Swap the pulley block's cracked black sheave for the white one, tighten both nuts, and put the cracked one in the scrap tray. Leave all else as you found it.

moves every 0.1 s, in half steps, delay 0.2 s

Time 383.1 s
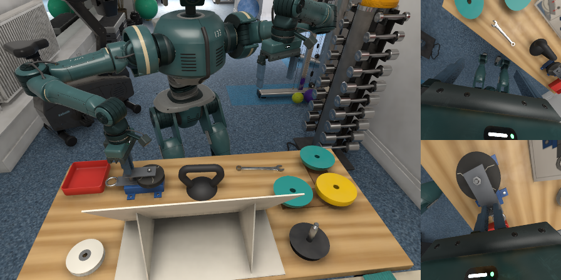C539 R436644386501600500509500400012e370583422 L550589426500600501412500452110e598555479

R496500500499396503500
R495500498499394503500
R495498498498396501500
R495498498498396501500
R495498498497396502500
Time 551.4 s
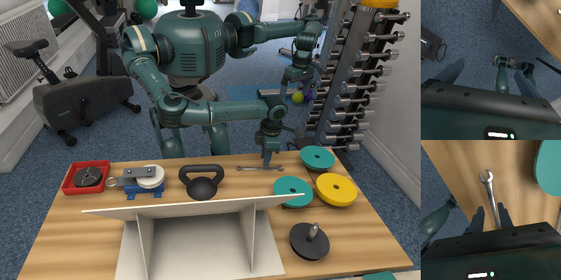C539 R547655406499600500499500400030e473596399 L583626467500600500412500452110e612577536

R471528498501504497500
R470530496
R478528498500502500500
R493522499
R500512500
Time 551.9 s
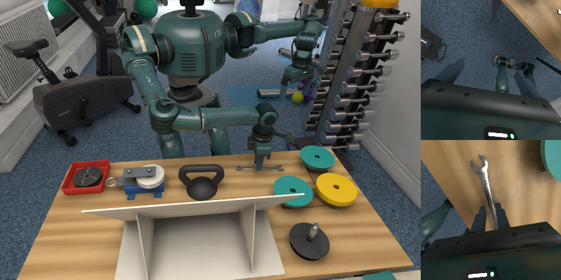C539 R541662406501600500497500400022e467600396 L583626467500600500412500452110e612577536

hold
hold
R500500500500500500478
hold
hold
hold
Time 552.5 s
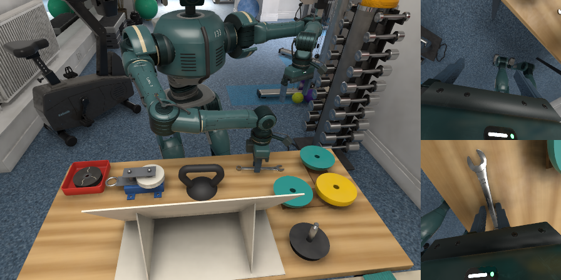C539 R541663406500600500497500400015e467601396 L583626467500600500412500452110e612577536

hold
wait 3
R500486500
R500470500
R500448500
R498428501
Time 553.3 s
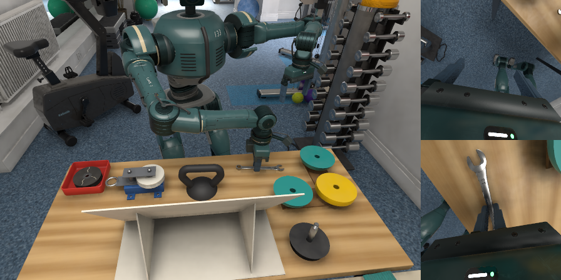C539 R541661406500600500497500400012e467600396 L583626467500600500412500452110e612577536

R497410502
R488402500501502502500
R465410495501506502500
R437430490500508500500
R412460488500510500500
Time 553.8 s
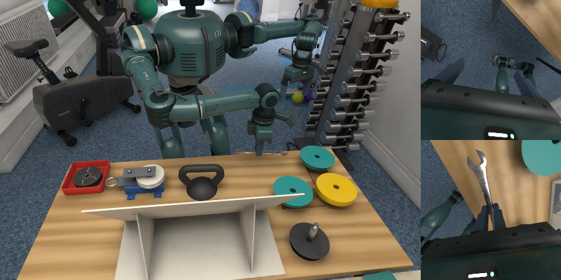C539 R539639405500600500496500400012e464588392 L583626467500600500412500452110e612577536

R400486486503512501500
R395498486503514501500
R394500484501514502500
R394502484501512502500
R395502486501512502500
